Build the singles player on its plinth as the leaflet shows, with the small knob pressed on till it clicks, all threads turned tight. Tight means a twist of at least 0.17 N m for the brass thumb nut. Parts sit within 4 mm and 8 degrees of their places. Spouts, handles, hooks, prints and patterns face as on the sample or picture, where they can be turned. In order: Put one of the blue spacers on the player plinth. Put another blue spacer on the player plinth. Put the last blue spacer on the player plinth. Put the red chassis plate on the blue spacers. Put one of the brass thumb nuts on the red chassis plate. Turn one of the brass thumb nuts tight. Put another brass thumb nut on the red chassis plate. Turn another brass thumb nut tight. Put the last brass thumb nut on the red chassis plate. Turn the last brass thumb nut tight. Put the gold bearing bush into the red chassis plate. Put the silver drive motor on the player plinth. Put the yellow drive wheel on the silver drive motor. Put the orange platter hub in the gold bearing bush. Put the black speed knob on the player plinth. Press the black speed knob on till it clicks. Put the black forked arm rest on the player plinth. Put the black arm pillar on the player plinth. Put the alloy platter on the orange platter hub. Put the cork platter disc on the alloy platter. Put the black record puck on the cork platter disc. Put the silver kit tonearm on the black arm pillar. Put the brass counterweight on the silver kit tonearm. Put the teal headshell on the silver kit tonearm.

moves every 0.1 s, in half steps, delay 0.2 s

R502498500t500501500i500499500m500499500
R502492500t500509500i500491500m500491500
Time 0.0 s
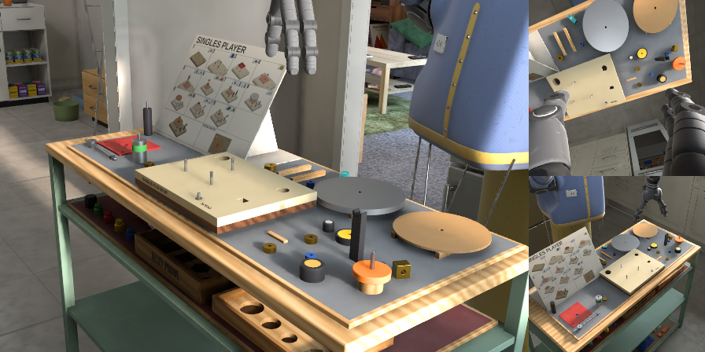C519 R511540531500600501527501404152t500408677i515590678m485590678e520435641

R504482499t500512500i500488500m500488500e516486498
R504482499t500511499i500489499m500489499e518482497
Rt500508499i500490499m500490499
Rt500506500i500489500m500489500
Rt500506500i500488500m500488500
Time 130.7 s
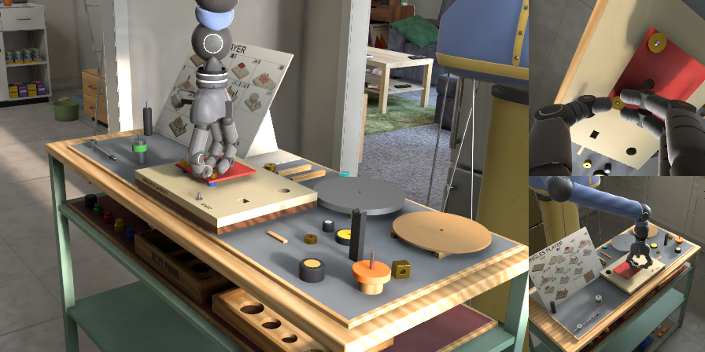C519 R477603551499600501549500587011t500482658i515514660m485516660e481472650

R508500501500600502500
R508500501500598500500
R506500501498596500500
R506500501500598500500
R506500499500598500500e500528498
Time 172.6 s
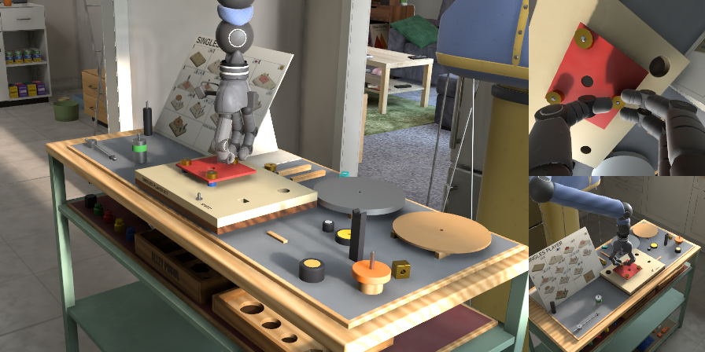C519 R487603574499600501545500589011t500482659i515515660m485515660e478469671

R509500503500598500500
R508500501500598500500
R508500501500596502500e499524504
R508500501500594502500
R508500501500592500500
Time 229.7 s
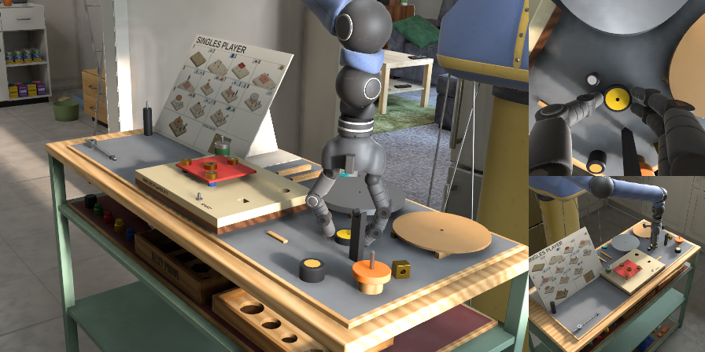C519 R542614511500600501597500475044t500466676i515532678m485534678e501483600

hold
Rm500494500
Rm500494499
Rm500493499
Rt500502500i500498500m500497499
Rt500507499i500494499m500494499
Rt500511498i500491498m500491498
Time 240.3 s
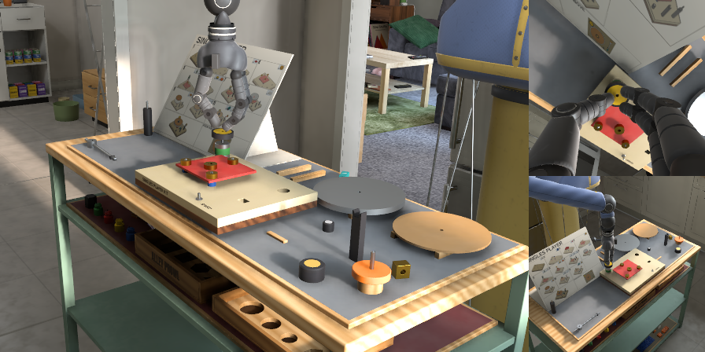C519 R479587595501600500597499475009t500484677i515515678m485515678e481461697

R504522499
R502526502
R502528502
R502528500
R502532502t500498501i500501501
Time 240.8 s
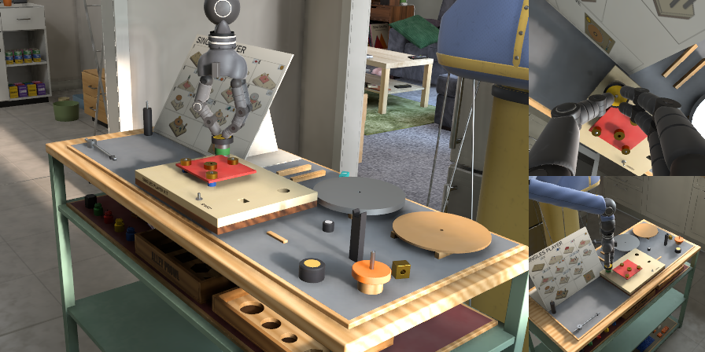C519 R480591595501600500597499475008t500484676i515515678m485514678e480464696

R502534502m500501501
R502530502t500500501i500500501m500499500
R502514502t500504499i500497499m500497499e500502502
R502494502t500508497i500494498m500494498
R504476501t500508497i500494498m500493498
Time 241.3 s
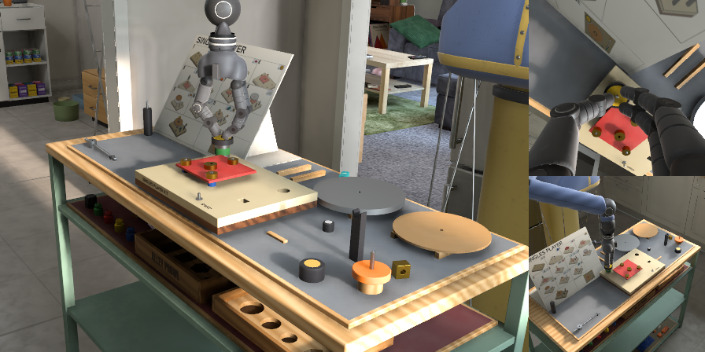C519 R479592595500600500597500475007t500485675i515514677m485514677e480465695

R506460501t500505499m500496499
R508468501t500492503i500505502m500506502
R508486501t500491504i500506503
hold
Rm500502501
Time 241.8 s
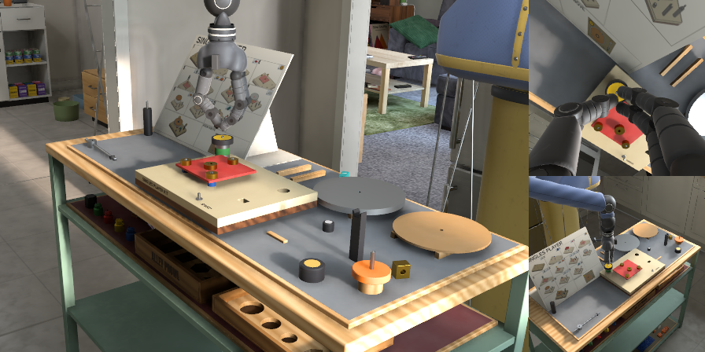C519 R480587596501600500597499475001t500488675i515511676m485511677e481462697

hold
hold
hold
R505510503
R507526505
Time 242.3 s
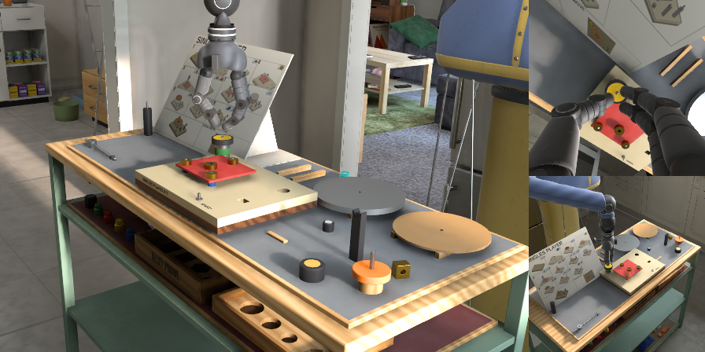C519 R480587595501600500597499475008t500484677i515515678m485515678e481462697

R505530503502500500500
R502526500
R502524500
R504534501
R502534502500500500500m500501501
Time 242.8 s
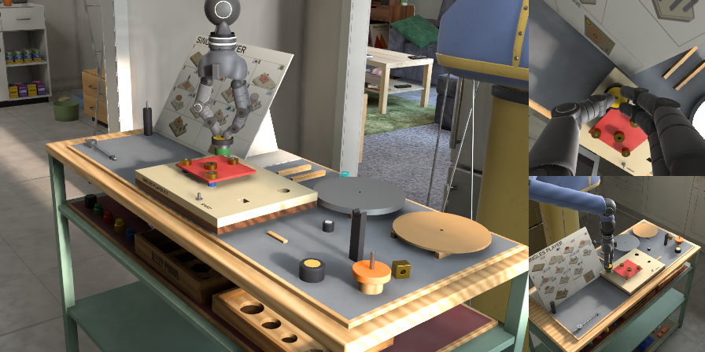C519 R480591596501600501597500475007t500485676i515514678m485514677e480464695

R502530502t500498502i500502501
R502512502e500502500
R502492502
R504472501i500502502m500502502
R504458501t500497502i500501501
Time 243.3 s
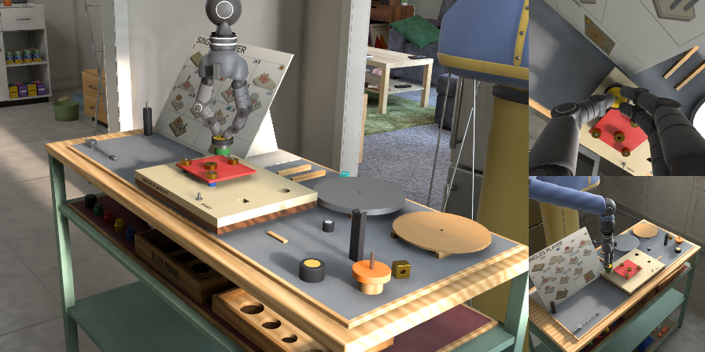C519 R480591596500600501597500475007t500485676i515514677m485514678e480464695

R506464501t500499500m500499500
Rt500501499i500499499m500499499
hold
hold
hold
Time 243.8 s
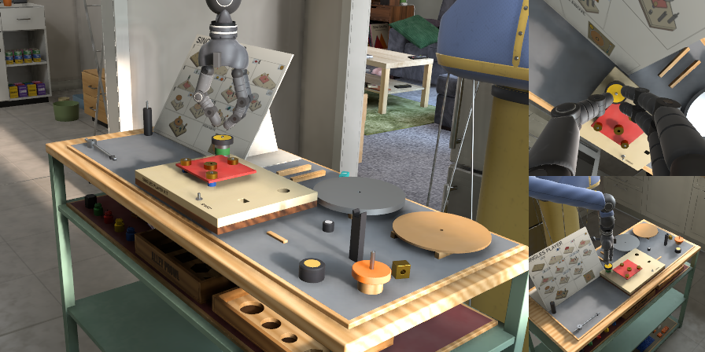C519 R480586596500600501597500475010t500483677i515515678m485515678e481461697

hold
R504514501
R504532501
R504532501502500500500
R502522500
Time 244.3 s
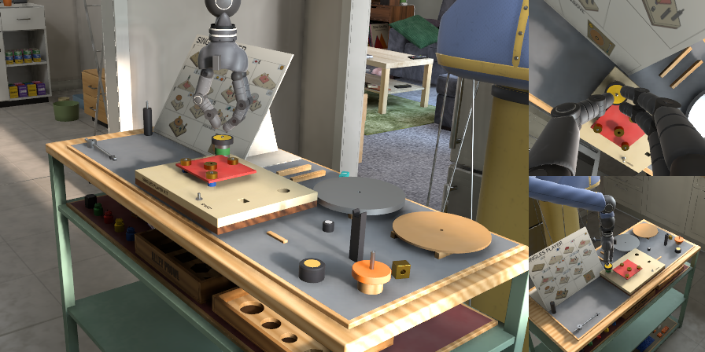C519 R480588596501600501597500475009t500484676i515515678m485515678e481462697

R502518500
R502524502
R502534502
R502540502t500499502
R502542502t500498502i500501501
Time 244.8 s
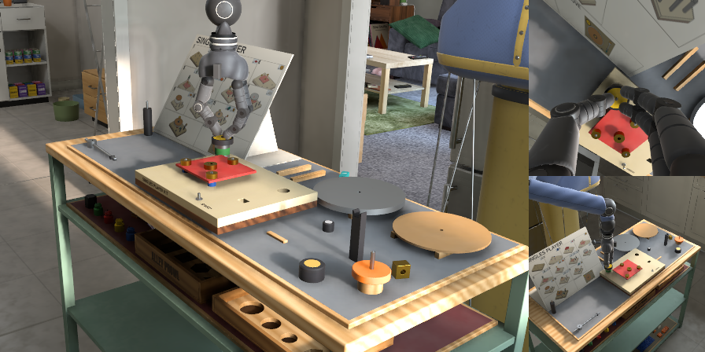C519 R480592596500600501597500475008t500484675i515515677m485515677e480465695

R502538502i500501502m500501502
R502518502e500504498
R504494501t500497503
R504474501m500501502
R504458501t500497502
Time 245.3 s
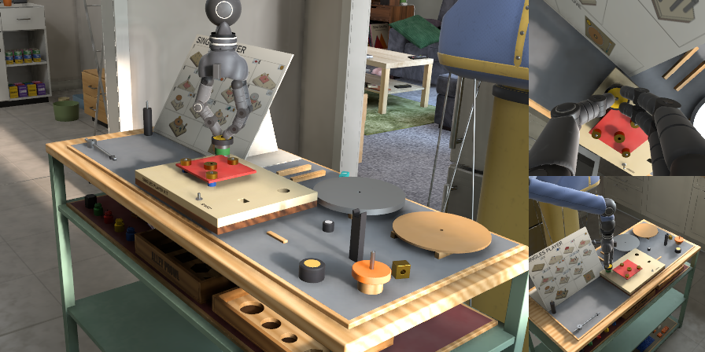C519 R480591596500600501597500475007t500485676i515514678m485514677e480464695

R506462501t500501500
R508482501t500501499i500500499m500499499
R506494499
Rt500501499
hold
